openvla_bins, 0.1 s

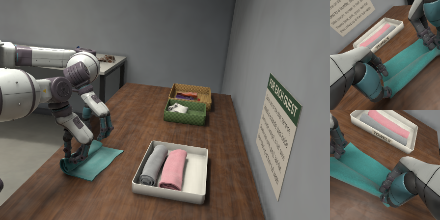R -325 161 1090, -38 81 44, 89 44 -5, 0, tips 19 43 153, 30 63 155, 6 64 154. L -284 97 1259, -14 93 33, -92 -24 30, 33, tips 21 -32 153, 30 -85 155, 6 -85 155. Base. Camera 1402, 9 -94 -33

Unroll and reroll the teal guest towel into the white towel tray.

128 128 128 128 128 128 0 128 128 128 128 128 128 128 128 128 125 129 129 125 131 120 76 128 128 128 128 128 128 128 128 128 128 128 128
